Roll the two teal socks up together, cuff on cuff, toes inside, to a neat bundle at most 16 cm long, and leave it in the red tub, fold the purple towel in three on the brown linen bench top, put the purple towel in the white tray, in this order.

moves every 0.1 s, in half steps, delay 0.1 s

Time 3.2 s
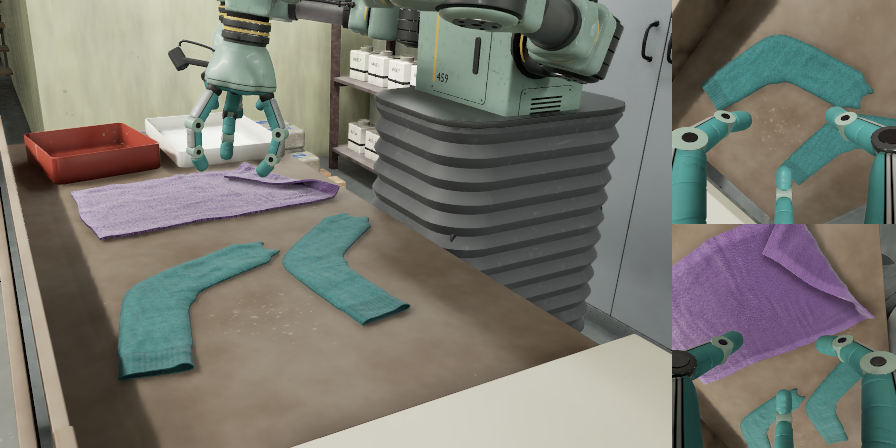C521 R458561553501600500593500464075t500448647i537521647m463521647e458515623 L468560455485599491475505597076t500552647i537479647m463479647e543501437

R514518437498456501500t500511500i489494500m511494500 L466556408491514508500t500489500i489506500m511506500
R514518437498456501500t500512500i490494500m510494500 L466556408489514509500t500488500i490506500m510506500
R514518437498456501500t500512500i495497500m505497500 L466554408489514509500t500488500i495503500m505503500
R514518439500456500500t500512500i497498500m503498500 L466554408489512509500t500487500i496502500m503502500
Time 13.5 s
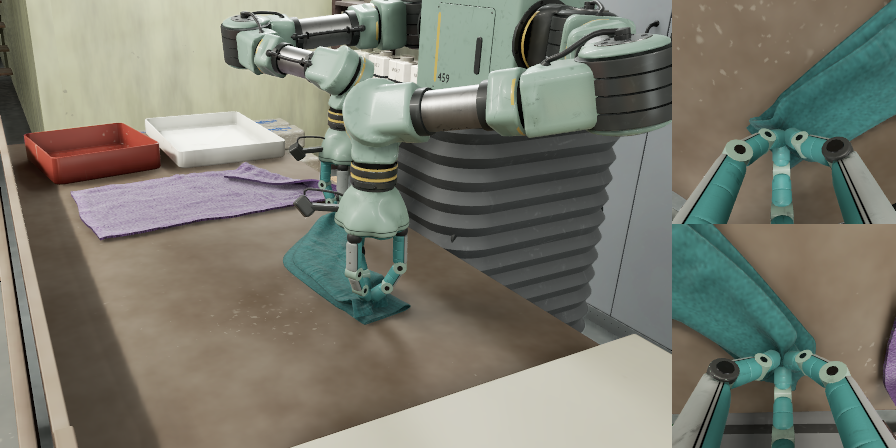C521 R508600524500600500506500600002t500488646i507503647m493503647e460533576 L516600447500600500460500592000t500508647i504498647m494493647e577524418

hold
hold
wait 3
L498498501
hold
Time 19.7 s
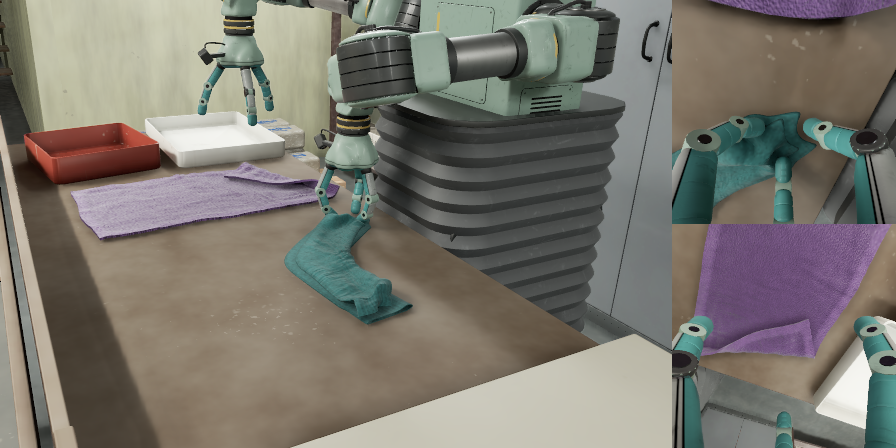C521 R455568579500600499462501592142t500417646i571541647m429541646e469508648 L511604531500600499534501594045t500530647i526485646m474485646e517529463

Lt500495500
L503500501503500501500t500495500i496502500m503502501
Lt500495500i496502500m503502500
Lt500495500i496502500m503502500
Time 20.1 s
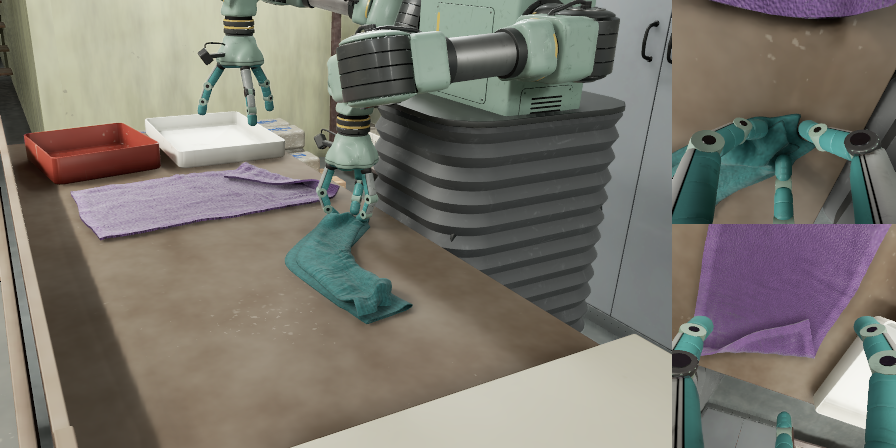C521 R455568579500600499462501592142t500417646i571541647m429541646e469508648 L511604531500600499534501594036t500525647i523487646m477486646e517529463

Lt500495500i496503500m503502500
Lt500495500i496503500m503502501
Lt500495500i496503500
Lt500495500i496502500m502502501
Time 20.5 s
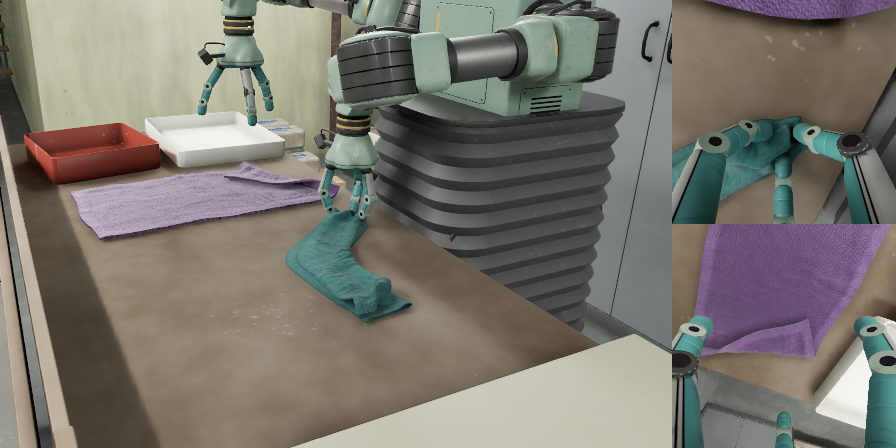C521 R455568579500600499462501592142t500417646i571541647m429541646e469508648 L511604531500600500534500594025t500518647i518489646m481488646e517529463

L502502499t500495500i496502500m503502501
Lt500495500i496503500m503502501
Lt500495500i496503500m503502501
Lt500494500i496503500m503502501
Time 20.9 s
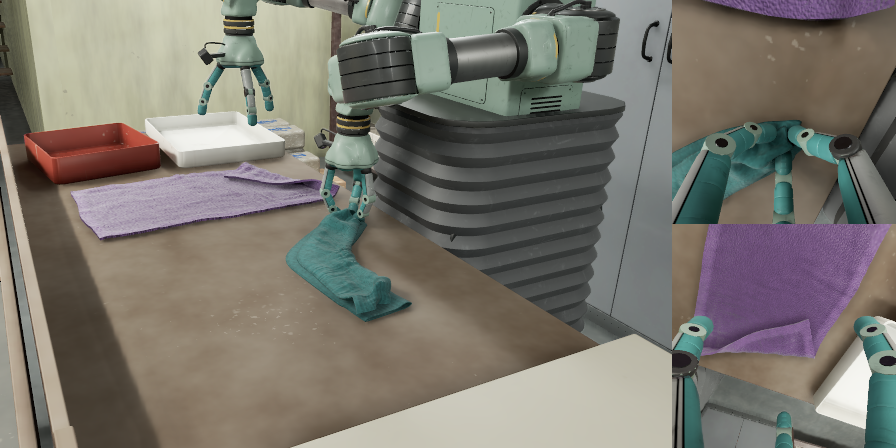C521 R455568579500600499462501592142t500417646i571541647m429541646e469508648 L511604531500600500534500594016t500513647i514491647m484490646e517529463

Lt500494500i495503500m504503501
L502500499t500494499i495503499m504503500
Lt500493499i494504499m504503500
Lt500496498i496503498m502502499
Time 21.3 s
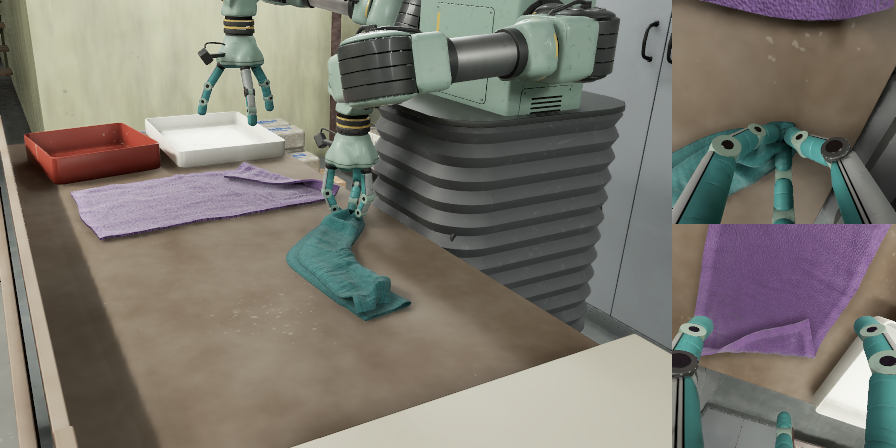C521 R455568579500600499462501592142t500417646i571541647m429541646e469508648 L511603531499600500534500594008t500508648i512493648m488492647e517529463

L504502500t500492496i490506495m508505496
Lt500487493i485509491m514508492
Lt500486492i483511489m516510491
Li483510490
hold
Lt500487493
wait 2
L501490494510500496500
L499480487519498493500
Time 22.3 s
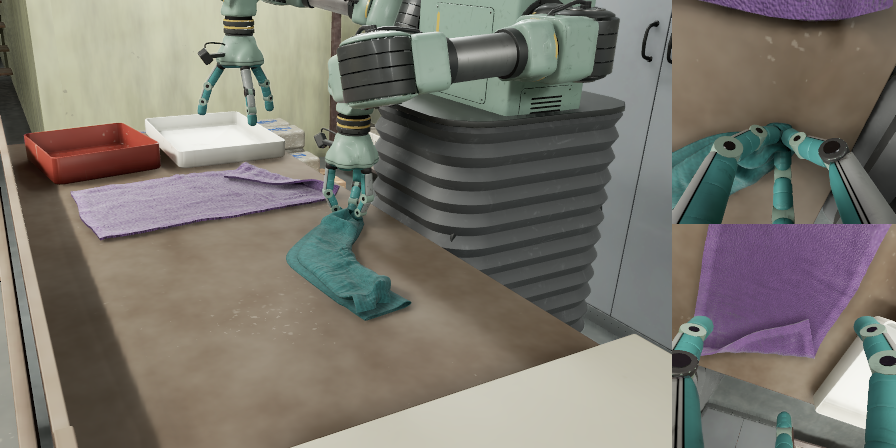C521 R455568579500600499462501592142t500417646i571541647m429541646e469508648 L511603531499600500534500594005t500506647i510493647m489492647e517529463

L494470475530498488500
L490464466538496485500i484510490
L486462455543496485500
L483464442543496485500
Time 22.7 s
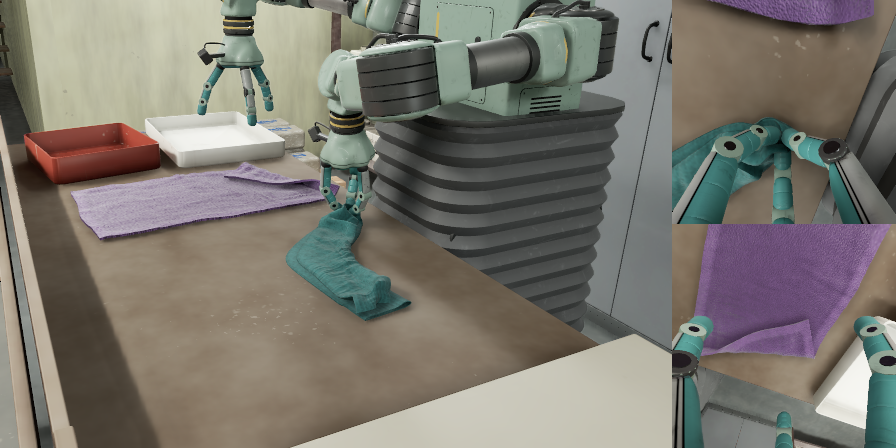C521 R455568579500600499462501592142t500417646i571541647m429541646e469508648 L510599528506598516532482593005t500506647i510493648m489492647e525531451

L478468431544498487500
L474474424544496487500
L472480418544496487500
L472484414542496488500
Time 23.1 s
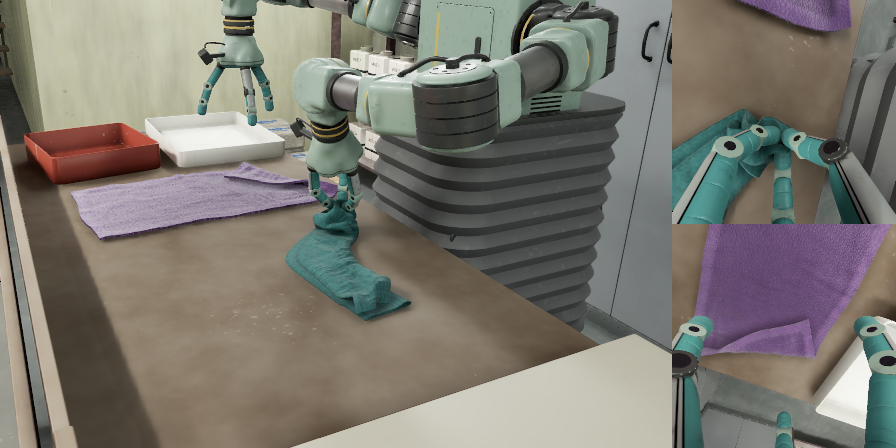C521 R455568579500600499462501592142t500417646i571541647m429541646e469508648 L506593517514589543527455585005t500506647i510493647m489492647e541536436

L473492413542498488500
L473498416542498488500
L473506420542498488500
L475512426543496489500
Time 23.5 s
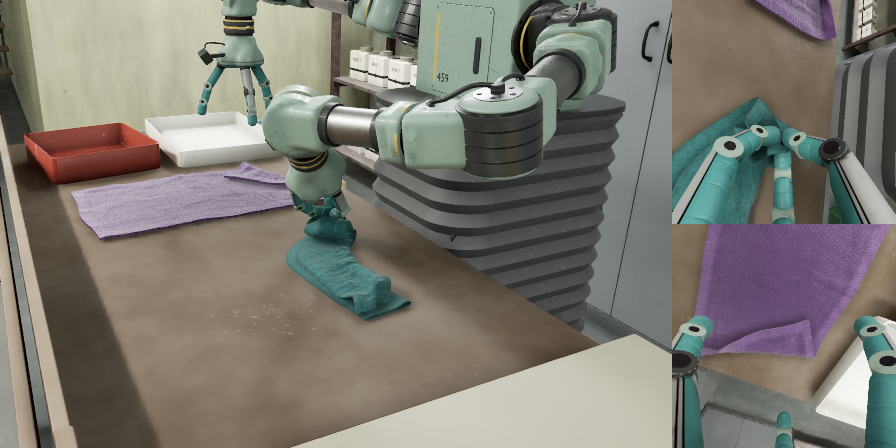C521 R455568579500600499462500593142t500417646i571541647m429541646e469508648 L500591501520573566520431570005t500506647i510493647m489492647e551541430

L479518437543496489500
L484522449543498489500
L491524463539498490500
L494524475532498491500
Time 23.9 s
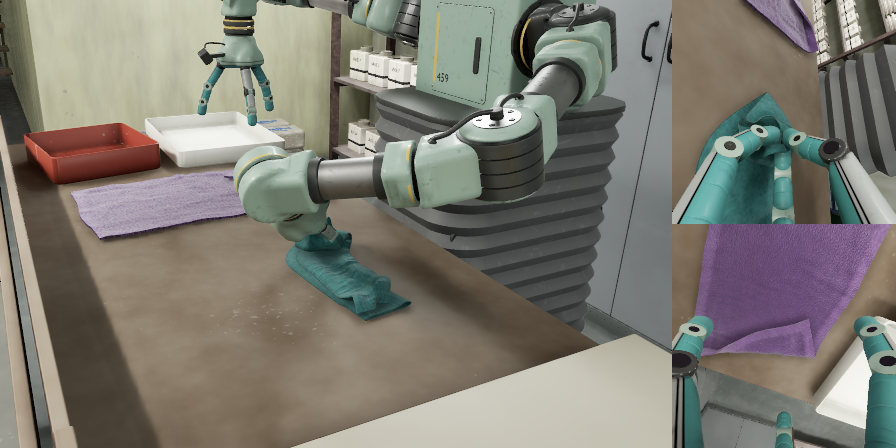C521 R455568578500600500462500592142t500417646i571541647m429541646e469508648 L496594489523550584513413548005t500506647i510493647m490492646e551548432

L499522487525498494500
L500516493518498495500
L501508494511500498500
L502502499
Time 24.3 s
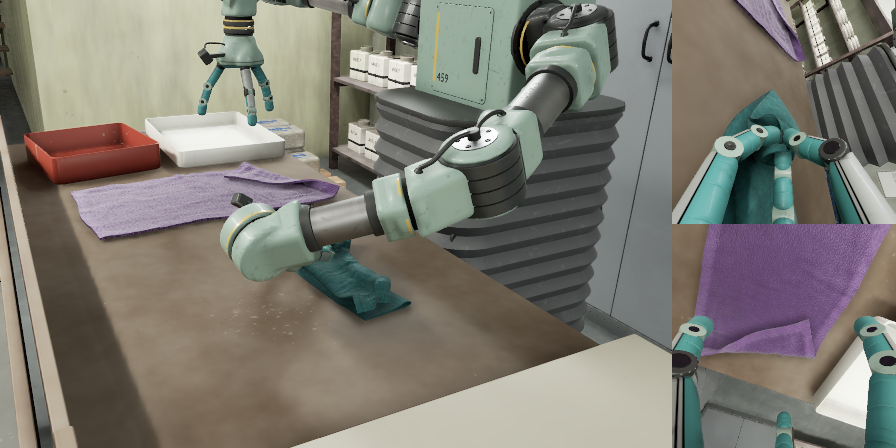C521 R455568578500600500462500592142t500417646i571541647m429541646e469508648 L495598486523533591508406532005t500506647i510493647m490493646e548554436

hold
L503498501500500500500
hold
hold
hold
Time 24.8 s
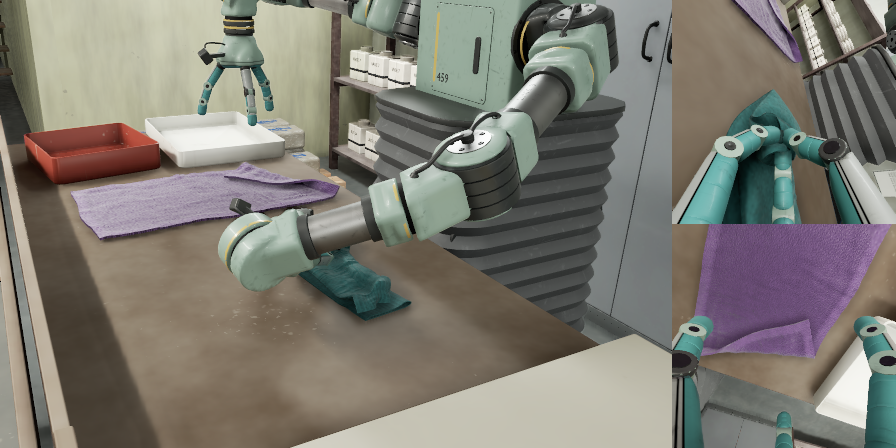C521 R455568579500600499462500592142t500417646i571541647m429541646e469508648 L495598486524531592508405530005t500506647i510493647m490493646e547555437

hold
L504498502
hold
L504496502
L504496502
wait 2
L503498498t500490494i487508492m511508493
L501498494497500499500t500505498i499501496m500501497
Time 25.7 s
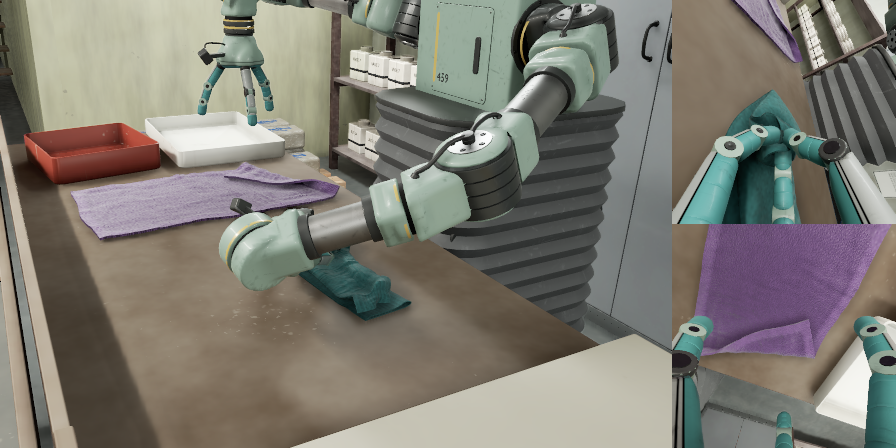C521 R455568579500600500462500592142t500417646i571541647m429541646e469508648 L495598486524531592508405530005t500506647i510493647m490493646e547555437

L502496492496498500500t500516499i513493499m487494500
L500496493t500520500i518490500m482490501
L502496492497498502500t500522501i518489501m483490502
L500496493494500502500t500513500i510494500m491495500
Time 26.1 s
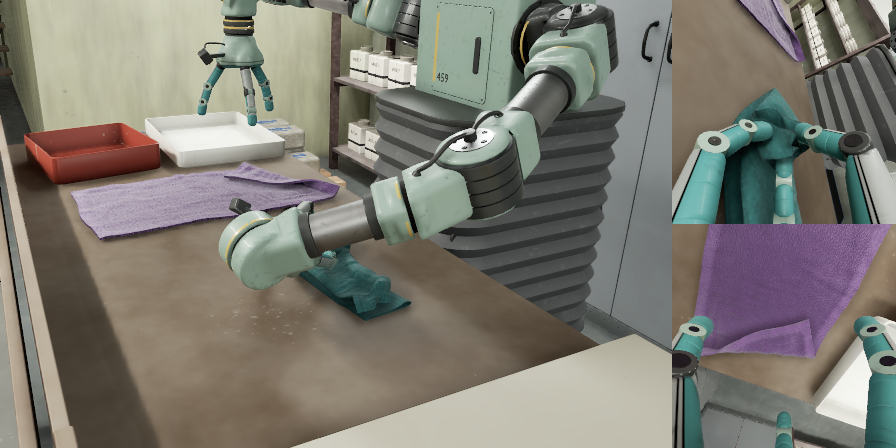C521 R455568579500600500462500592142t500417646i571541647m429541646e469508648 L494598484523533592508406532035t500523647i522487647m477487646e547554437

L500494488488500503500m497498500
L498492482482500505500i501500500
L496486472472500508500
L495482465464500511500
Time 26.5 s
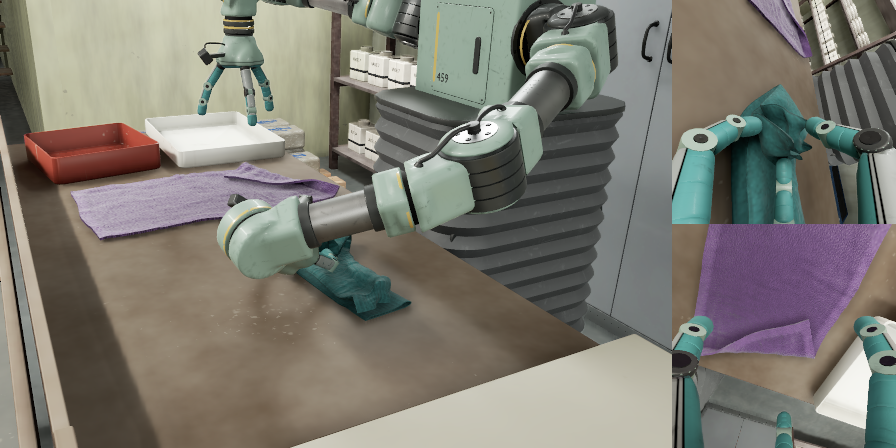C521 R455568579500600500462500592142t500417646i571541647m429541646e469508648 L494598482522541588509409540050t500533646i529483646m472483647e548552435

L495474470460500511500
L496468479458502512500
L500460488459502514500
L502456496457502515500
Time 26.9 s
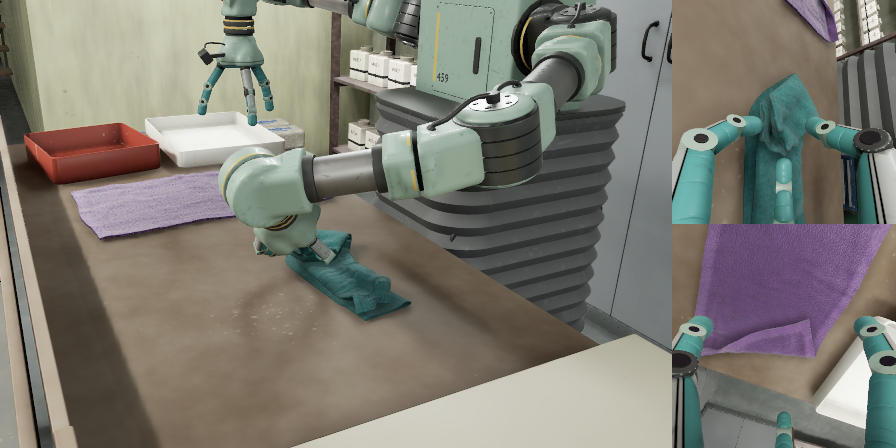C521 R455568578500600500462500592142t500417646i571541647m429541646e469508648 L492594476519564575516423561050t500533646i529484646m472483647e550543431

L504460507457500515500
L508466516457502515500
L510474527459502514500
L513480532459502514500
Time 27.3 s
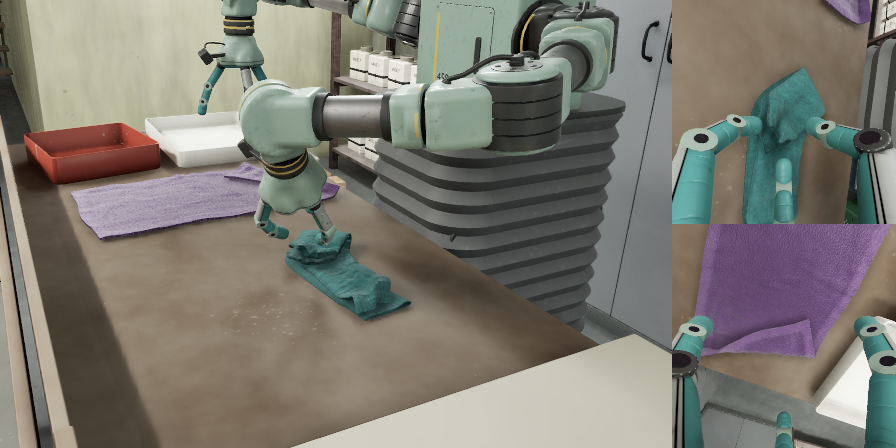C521 R455568578500600500462500593142t500417646i571541647m429541646e469508648 L493588477513583554523444580050t500533646i529484646m472483647e553533427

L513488536458502512500
L516492540458502512500
L516496544458502512500
L518500548459502514500
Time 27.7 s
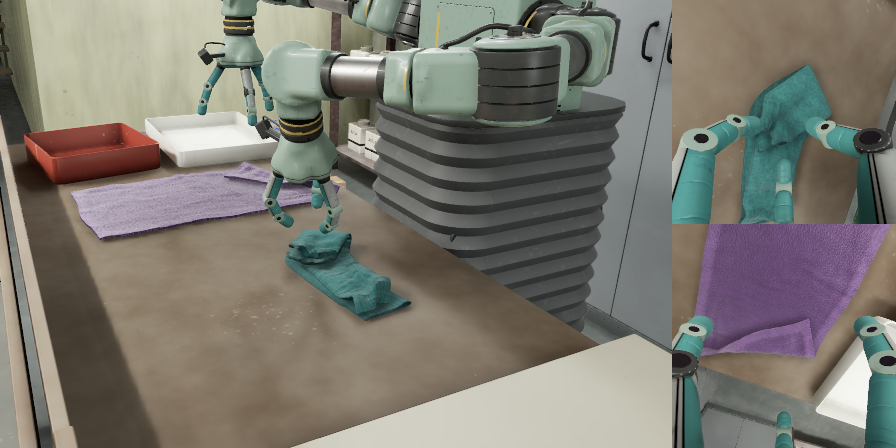C521 R455568579500600500462500592142t500417646i571541647m429541646e469508648 L495587483506595530528470591050t500533646i529484646m472483647e552525428

L517500549459502514500
L518500548458502512500
L517500546458502512500
L517502546458502512500
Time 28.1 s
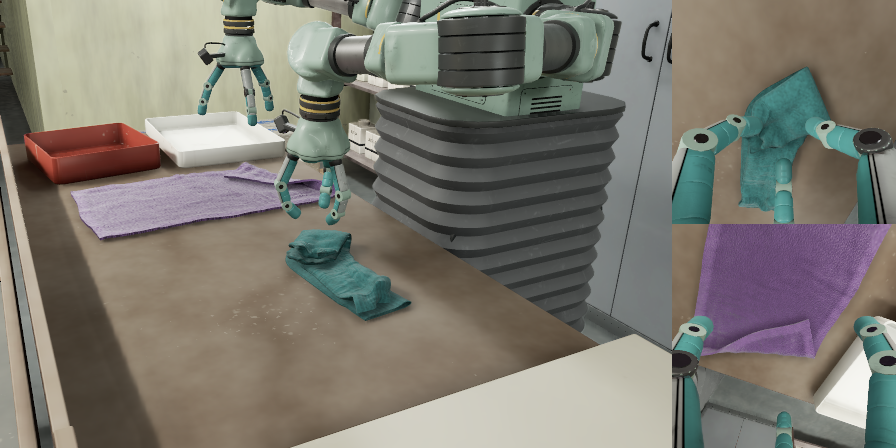C521 R455568579500600500462500592142t500417646i571541647m429541646e469508648 L497587491498600503531498595050t500533646i529484646m472483647e543519433

L517502546458502512500
L517502546458502512500
L517502541461502510500
L515502535466502510500
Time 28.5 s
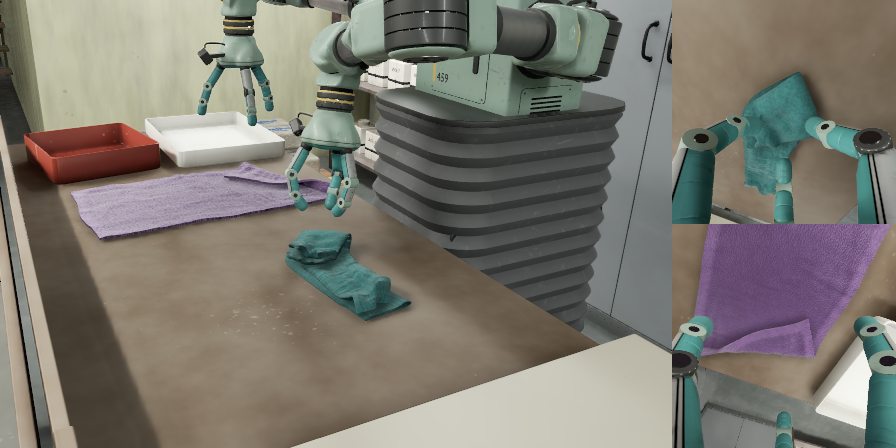C521 R455568579500600500462500592142t500417646i571541647m429541646e469508648 L499588499490597477531525592050t500533646i529484646m472483647e530512447

L513500528474502507500
L510500520482500505500
L506498510489500502500
hold
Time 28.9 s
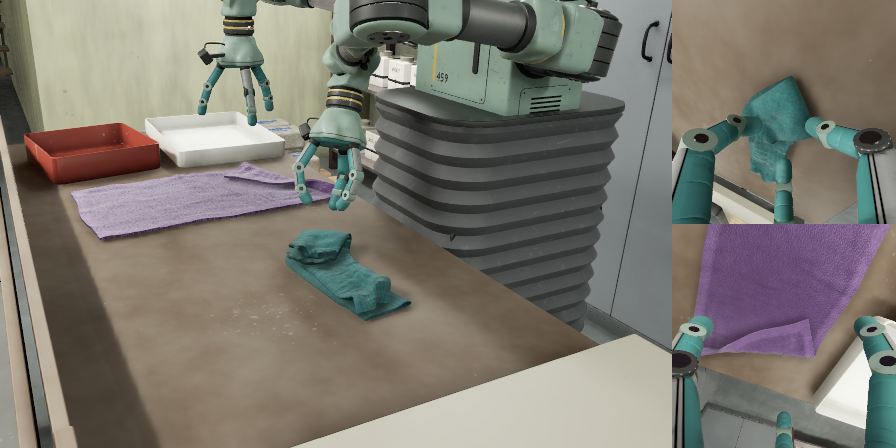C521 R455568579500600499462501592142t500417646i571541647m429541646e469508648 L501588503486591461530541586050t500533646i529484646m472483647e520508461

L503498501
hold
hold
L501518494500498500500
L501538490500494500500
